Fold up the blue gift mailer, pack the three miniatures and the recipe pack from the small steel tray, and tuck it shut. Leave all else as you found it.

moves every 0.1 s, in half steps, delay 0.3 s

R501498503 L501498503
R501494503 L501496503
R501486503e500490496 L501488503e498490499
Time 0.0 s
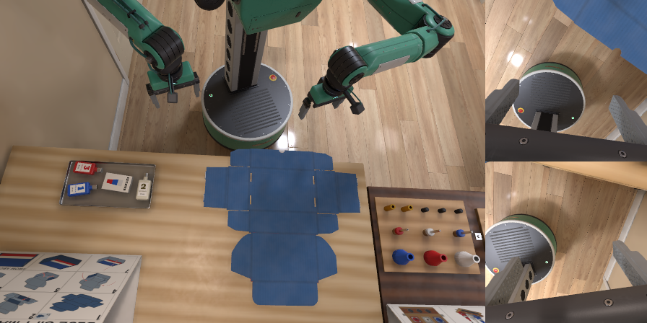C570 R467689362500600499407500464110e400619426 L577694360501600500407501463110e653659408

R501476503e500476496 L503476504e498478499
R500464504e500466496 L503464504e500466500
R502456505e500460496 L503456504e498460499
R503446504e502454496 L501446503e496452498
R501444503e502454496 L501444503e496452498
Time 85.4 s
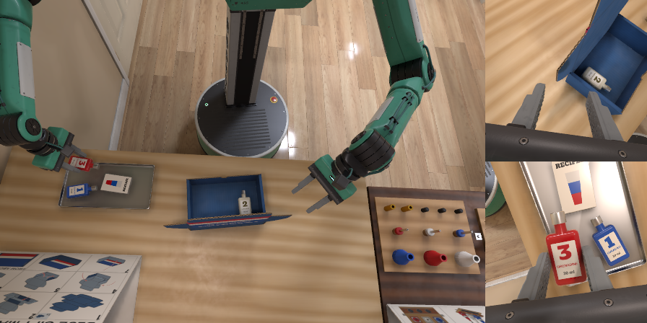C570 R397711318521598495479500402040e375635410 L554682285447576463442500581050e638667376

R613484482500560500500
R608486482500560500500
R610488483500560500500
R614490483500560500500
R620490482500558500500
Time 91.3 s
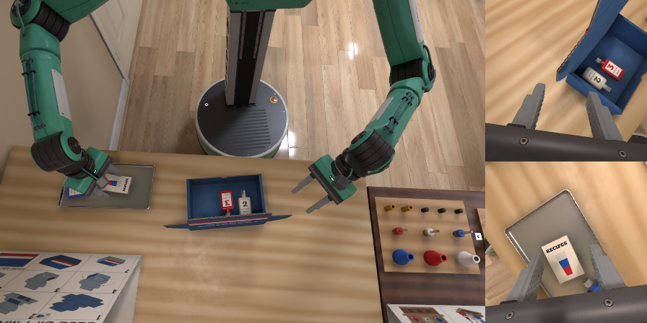C570 R421705300521597493466500406057e385649394 L554682285447576463442500581050e638667376

R416534504497470501500
R429542504499478502500
R438542505499482502500
R459532505499488502500
R477518504
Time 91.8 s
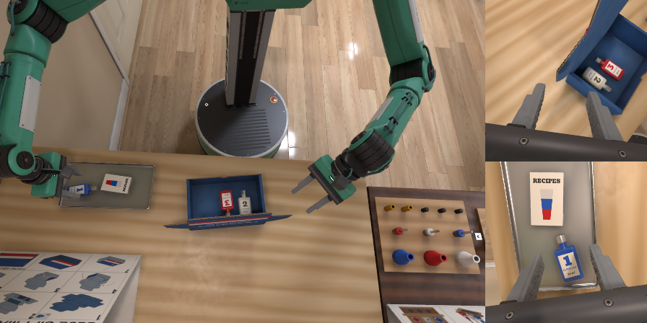C570 R395712301522597501508499400057e385648393 L554682285447576463442500581050e638667376

R492506502499498502500
hold
R504496502500500500500
hold
R504500502
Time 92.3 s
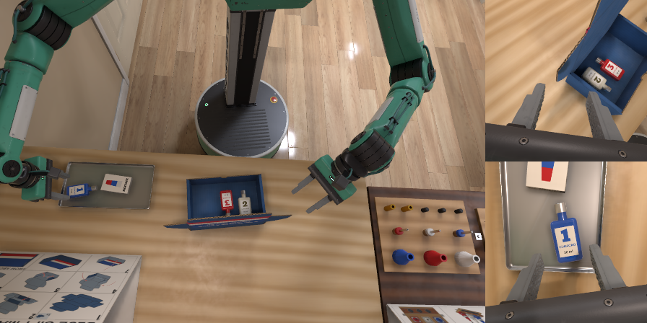C570 R384719301522598503518499402057e387650391 L554682285447576463442500581050e638667376

R506514501
R509532500500498500500
R511542501
R512542502
R511540504
R509532505
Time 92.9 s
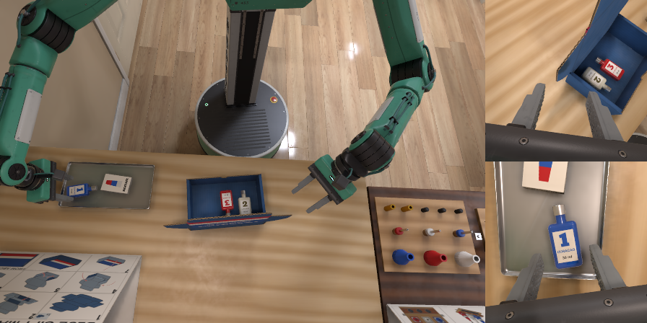C570 R386724301522597504518500402057e388652390 L554682285447576463442500581050e638667376

R507516504
hold
hold
R501496503499500502475
hold
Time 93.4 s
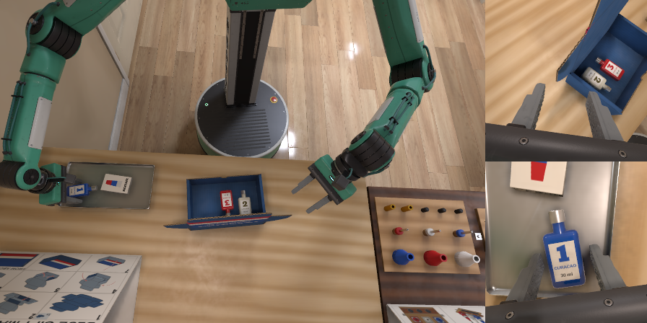C570 R388733301522597504518500402057e391656389 L554682285447576463442500581050e638667376

R501496503500500500500
hold
hold
hold
R504498502500500500490
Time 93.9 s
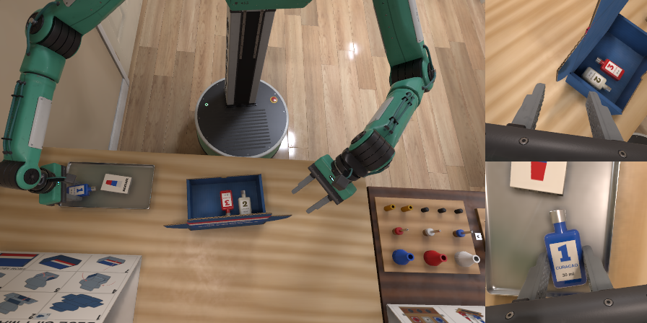C570 R387733301522598504518500402039e391656389 L554682285447576463442500581050e638667376

R502496501
R496484503
R490468501
R488446500e489474499
R497430501
R522422501500506500500
R553424500500514500500
R585432499500526500500
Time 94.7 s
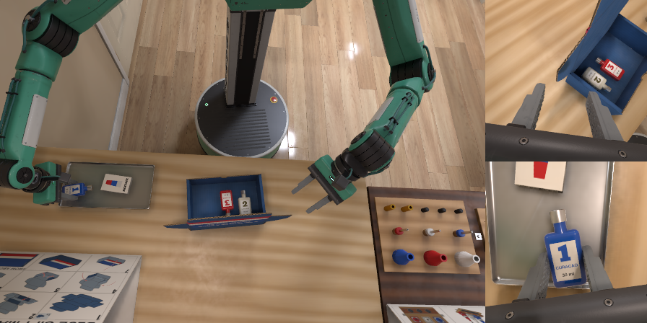C570 R386727301522598504518500402039e389654389 L554682285447576463442500581050e638667376

R603442500500536500500
R607458500501546498500
R597472499501554498500
R585482499501560498500
R573486499501560498500
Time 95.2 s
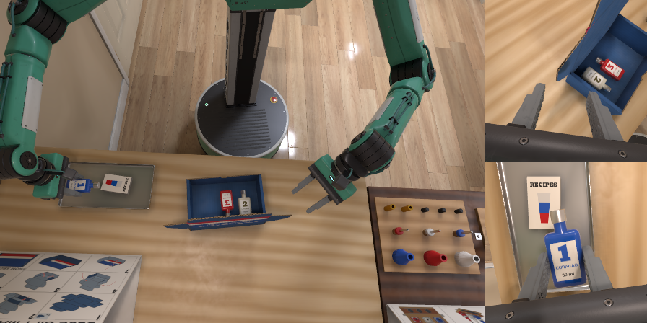C570 R401709300521598499501499400039e385648393 L554682285447576463442500581050e638667376

R564490499500560500500
R562490500500560500500e508508490
R564490501501560498500e512512486
R566490500501560498500
R575492500502560501500
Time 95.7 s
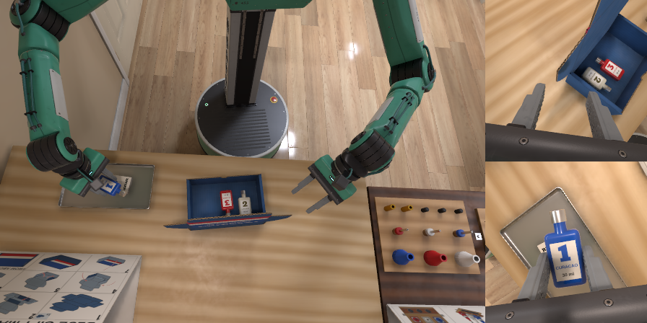C570 R422704299519598489451500413039e385650394 L554682285447576463442500581050e638667376

R585492499500560500500
R604494498500554500500
R617496499500546500500
R626498499500536500500
R628502500500528500500
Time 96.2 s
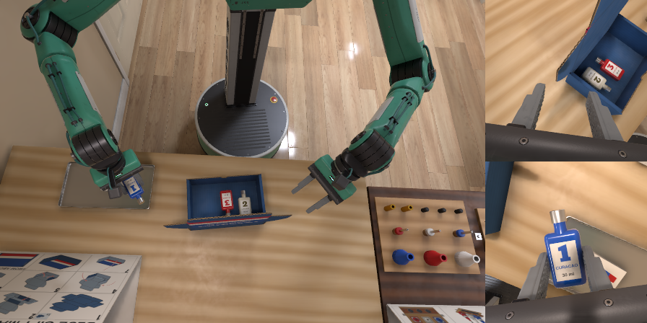C570 R441703298511598481412501452039e390655390 L554682285447576463442500581050e638667376

R629504498500522500500
R625506498500520500500
R604512498500516500500
R580520496498510499500
R544540495498506499500
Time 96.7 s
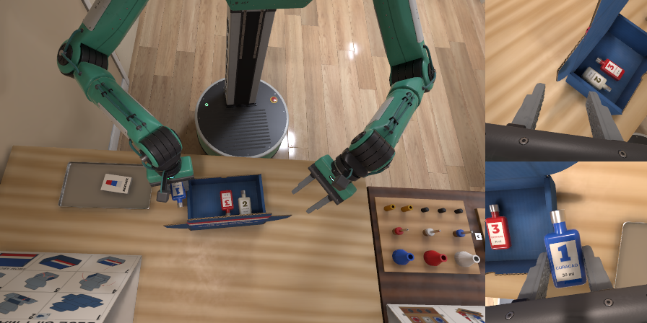C570 R473704297505598479402501482039e409668376 L554682285447576463442500581050e638667376

R516562493
R501576494500500500500
R500578496
R502568496
R504554497e510512503
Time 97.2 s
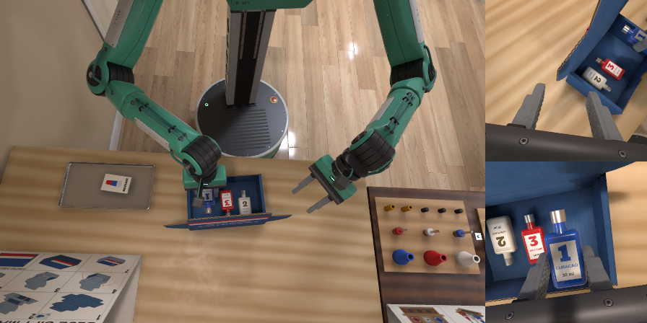C570 R491713295503598479400501491039e423675370 L554682285447576463442500581050e638667376

R501542498
R500532500500500500510
R501518503
hold
R499498502
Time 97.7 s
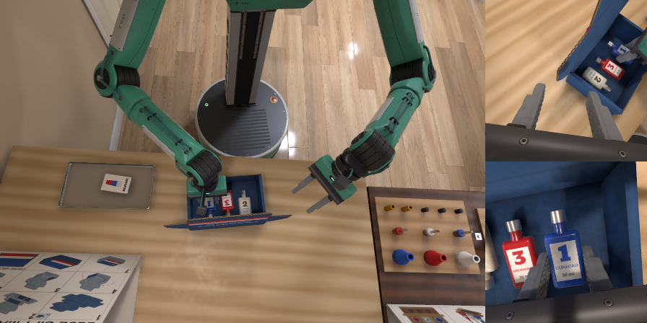C570 R491730293503598479400501491039e425680372 L554682285447576463442500581050e638667376

hold
hold
R500490500
R499480502
R501466503
R500454504
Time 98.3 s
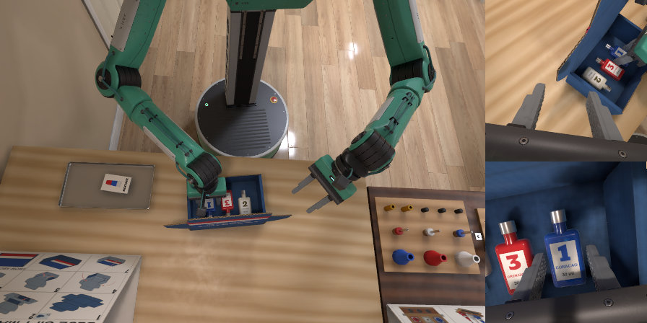C570 R491733293503598479400501490049e426680373 L554682285447576463442500581050e638667376

R499434506
R499418506
R499410511
R496418516500500500504
R475440516500498500500
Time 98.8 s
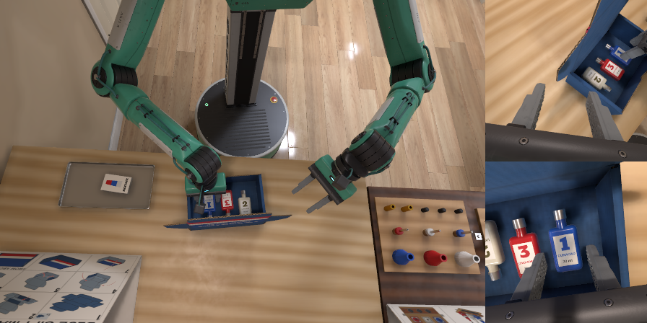C570 R490721294503598479400501491049e424678371 L554682285447576463442500581050e638667376

R451462519500494500512
R413478521500490500500
R388484520500486500509e414462548
R375490520500484500500e410454555
R377494519500480500500e417452559
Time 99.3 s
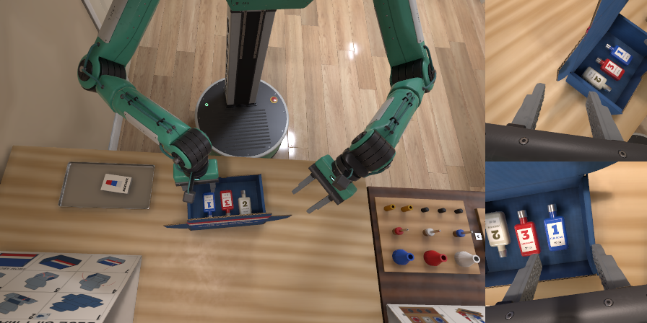C570 R483705297504598479401501487062e417672371 L554682285447576463442500581050e638667376

R387496518500472500500
R402498517500462500500
R424500513500452500500
R447502509500444500500
R461504508500440500500
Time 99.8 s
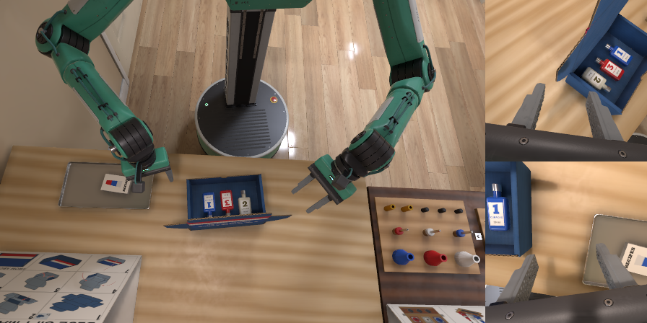C570 R452703302508598480405501468071e395661387 L554682285447576463442500581050e638667376

R468506508500440500500
R471508507499440502500
R468510508499440502500
R460512510500442500500
R449516510500444500500
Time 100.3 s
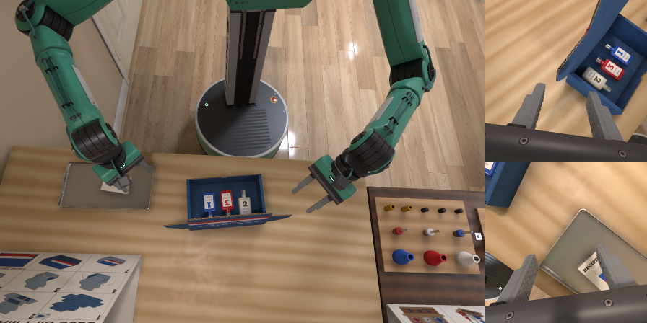C570 R439704304517597486434501425071e386652394 L554682285447576463442500581050e638667376

R436528513498454499500
R429538513497466501500
R430544514499478502500
R442544514500486500500
R461530508500492500500
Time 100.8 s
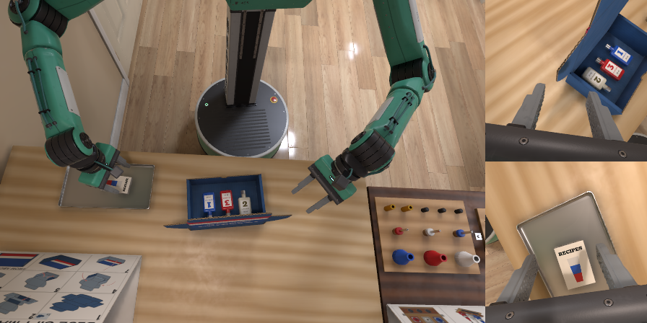C570 R425710306522597495476500403071e384649397 L554682285447576463442500581050e638667376

R478516506
R492504502
hold
hold
hold
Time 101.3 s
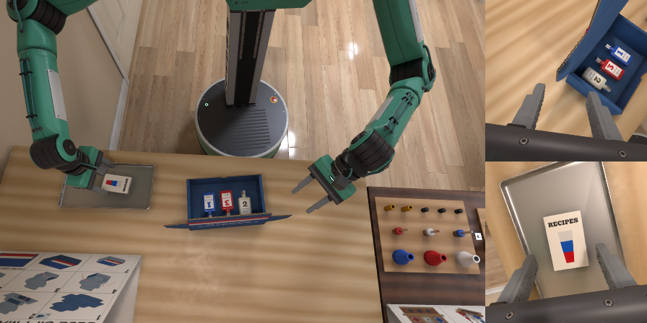C570 R414719308522597497486500401071e382649400 L554682285447576463442500581050e638667376

hold
hold
R503496504
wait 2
R504498502
hold
R504500502
R506514501
R509532500
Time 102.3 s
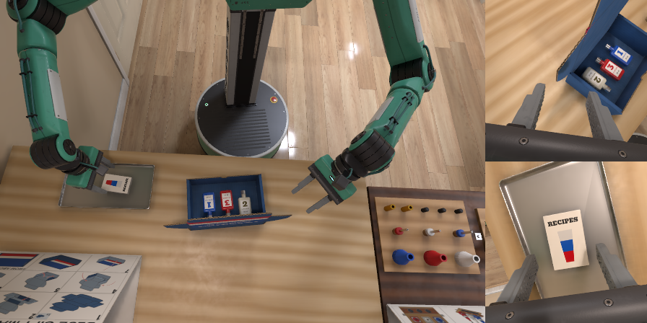C570 R414719308522598497485500401071e382649400 L554682285447576463442500581050e638667376

R512544500
R512546500
R511542501
R510534503
R505518503
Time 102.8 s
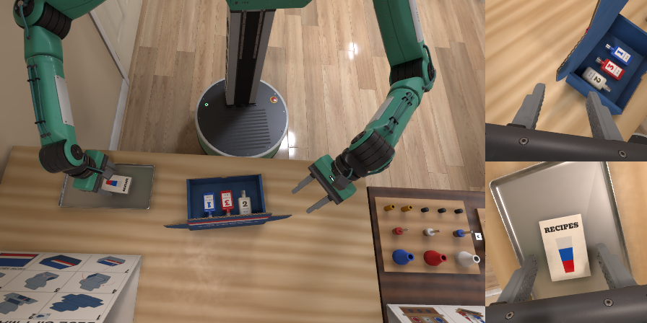C570 R415726307522598497485500401071e384652399 L554682285447576463442500581050e638667376

R504504502
hold
R502498501500500500475
hold
hold
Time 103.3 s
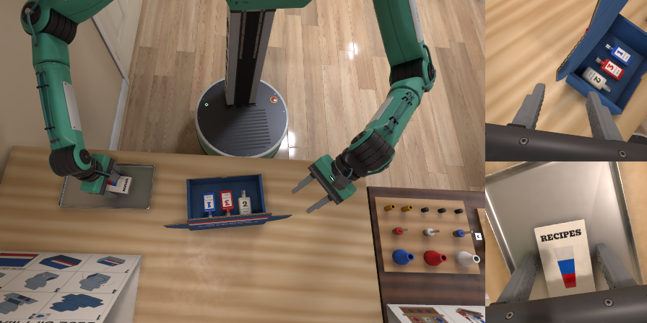C570 R417733308522598497485500401071e386656398 L554682285447576463442500581050e638667376

hold
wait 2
R495484504
R490466506
R489444503
R498428504
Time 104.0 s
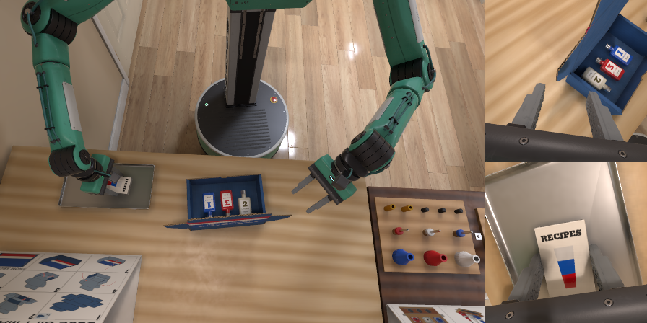C570 R417733307522598497485500401054e386656398 L554682285447576463442500581050e638667376

R525420500500506500500
R557420495500512500500
R588430489500522500500
R605440487500532500500
R599458491500544500500
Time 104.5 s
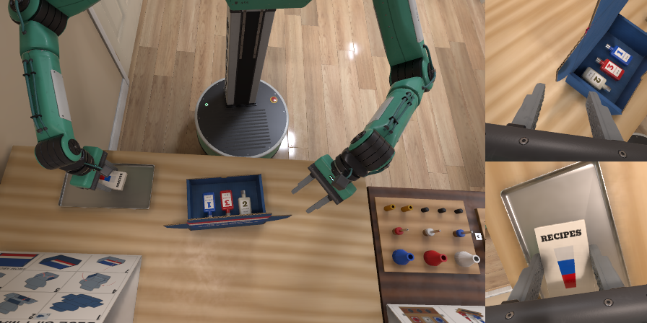C570 R418717307522598496482500402054e383650399 L554682285447576463442500581050e638667376

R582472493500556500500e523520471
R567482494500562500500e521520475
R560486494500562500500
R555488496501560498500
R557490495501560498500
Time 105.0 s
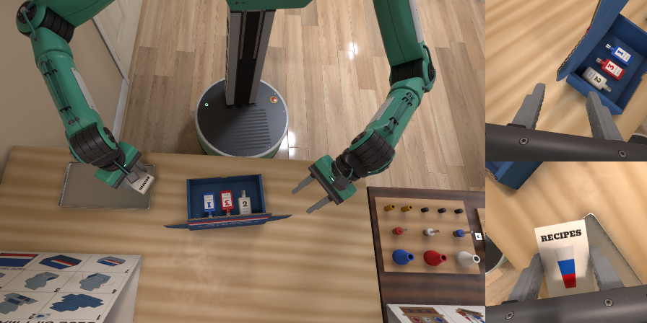C570 R442705304518598488447500415054e387652393 L554682285447576463442500581050e638667376

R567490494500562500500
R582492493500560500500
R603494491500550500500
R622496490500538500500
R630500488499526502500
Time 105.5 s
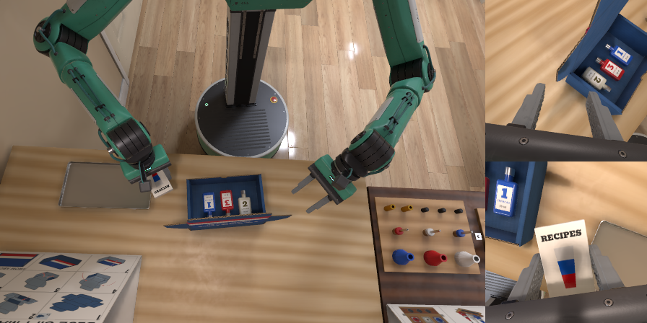C570 R458703302510598481410501457054e394660387 L554682285447576463442500581050e638667376

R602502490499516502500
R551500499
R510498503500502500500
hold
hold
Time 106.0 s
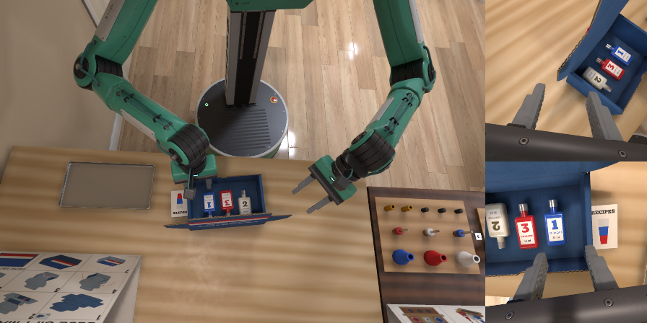C570 R486703298504598479402501482046e415671372 L554683285447576463442500581050e638667376

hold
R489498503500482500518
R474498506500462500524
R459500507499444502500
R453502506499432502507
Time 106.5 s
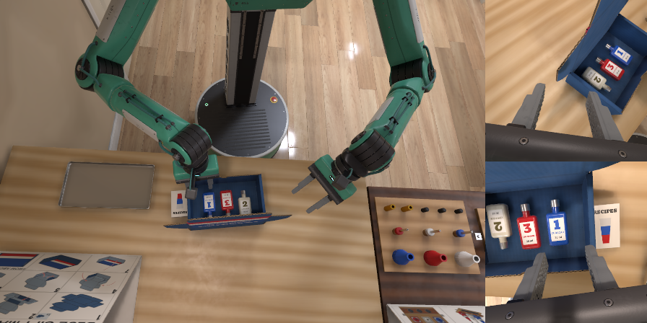C570 R486703299505598479402501481048e417671371 L554682285447576463442500581050e638667376

R451502502502426501500
R454502500502426501513
R457506495500426500500
R459510491500424500514
R462516486500424500500
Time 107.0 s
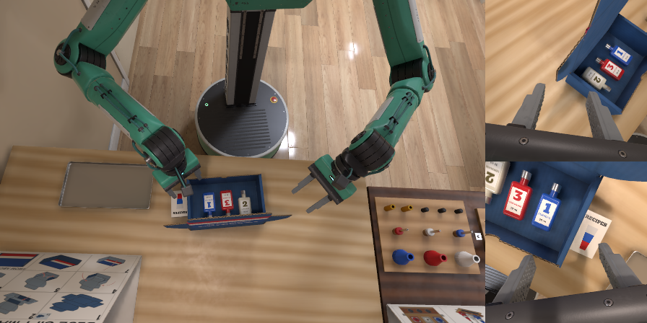C570 R474704299514598485427500432087e406665376 L554682285447576463442500581050e638667376

R470524484500426500500
R485540482500436500500
R497550480500448500500
R504548484500464500500
R503536490500480500500
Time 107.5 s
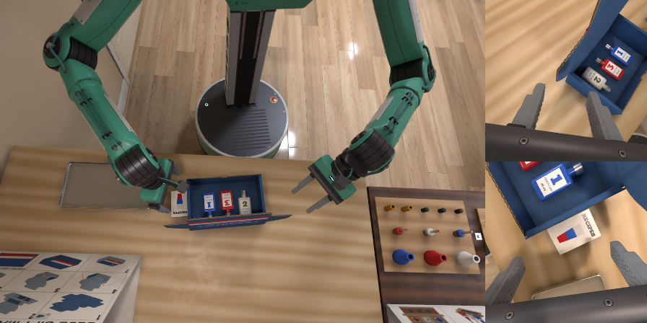C570 R464709296521598497486500401104e402660376 L554682285447576463442500581050e638667376

R502518496497492501500
R502504501497498501500
hold
hold
R504510500
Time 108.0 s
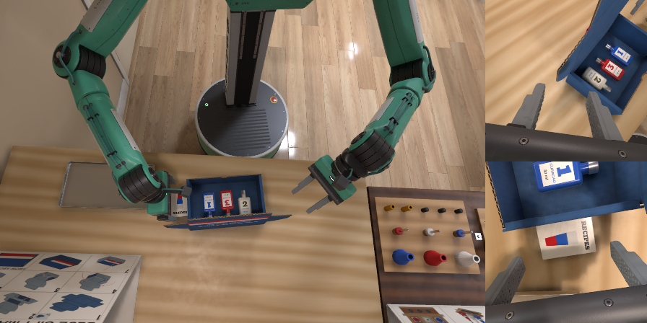C570 R465719292521598502509500400104e407662372 L554682285447576463442500581050e638667376

R509522500500502500500
R511534501
R510540503
R510540503
R510534503
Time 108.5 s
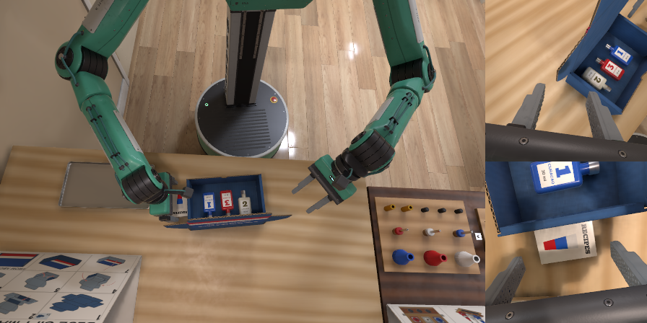C570 R466722292521598502509500400104e408664372 L554682285447576463442500581050e638667376

R508530502
R508524502
R505512503
hold
hold
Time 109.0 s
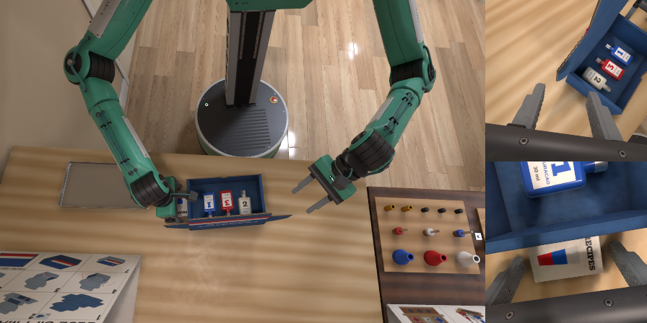C570 R468732292521598502508500400104e411668372 L554682285447576463442500581050e638667376

R501496503500502500472
hold
R502498501
hold
hold
hold
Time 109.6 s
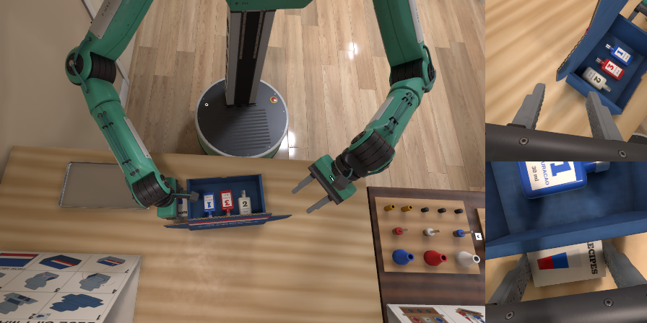C570 R468733292521598502508500400085e412668373 L554682285447576463442500581050e638667376

R496482503
R490462501
R488442500
R491430504500502500500
R495416513500516500500
R501412519500532500500
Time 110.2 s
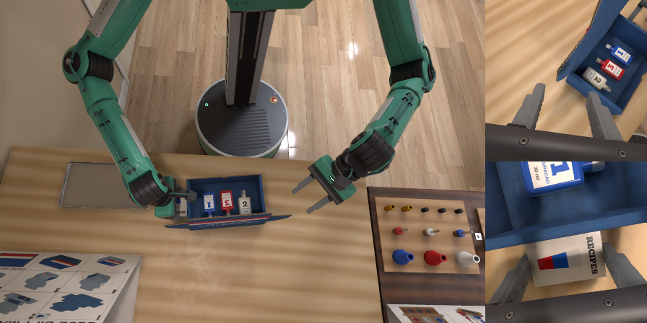C570 R467729292521598502508500400084e411667373 L554682285447576463442500581050e638667376

R510430519500548500500e481482505
R521454516500560500500
R538474514500566500500
R552482513500568500500
R564486513500568500500
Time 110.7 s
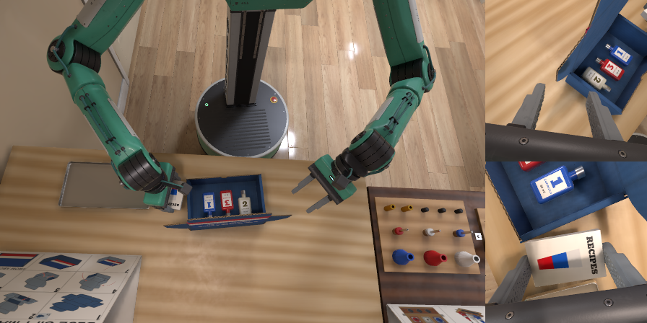C570 R467710295520598495480499402084e404661374 L554682285447576463442500581050e638667376

R570490514500568500500
R574494511500568500500
R577496506500568500490
R582500497500568500500
R585506490499566502500
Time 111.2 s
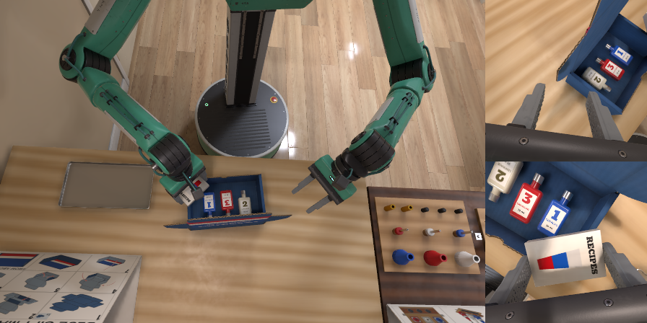C570 R482706298514598485427500432084e409666373 L554682285447576463442500581050e638667376

R574516486499556502500
R559528485498542499500
R534548484498526499500
R516564488
R504564493500504500500
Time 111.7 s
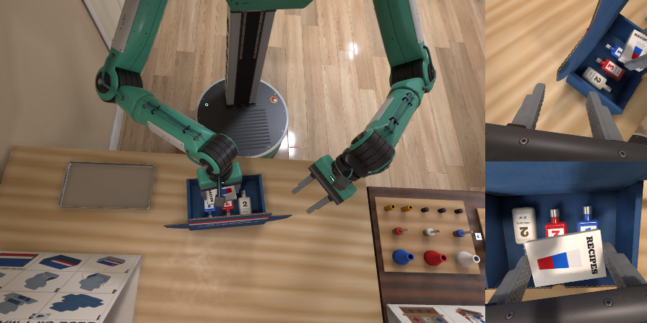C570 R502709295503598480402500482084e429675365 L554682285447576463442500581050e638667376

R500554496
R501542498498500499500
R503534499498500499510
R502518501
hold
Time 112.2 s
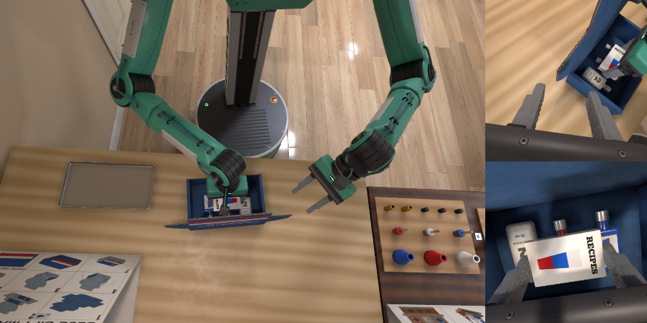C570 R505724292502598480400500491084e436680366 L554682285447576463442500581050e638667376

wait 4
R499498502
R497498501
hold
hold
hold
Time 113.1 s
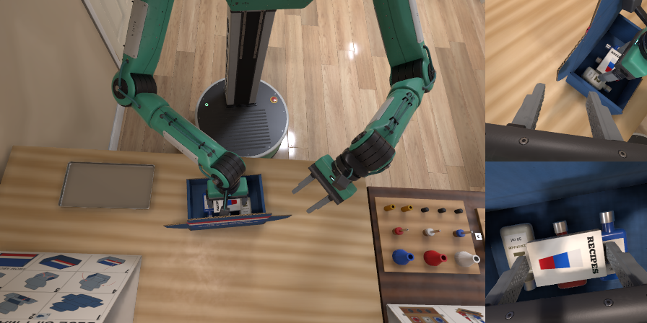C570 R505728292502598479400500491094e437682367 L554682285447576463442500581050e638667376

R500490504
R499478506
R500452509
R499430513e491478484
R499418513
R491416511498498499481
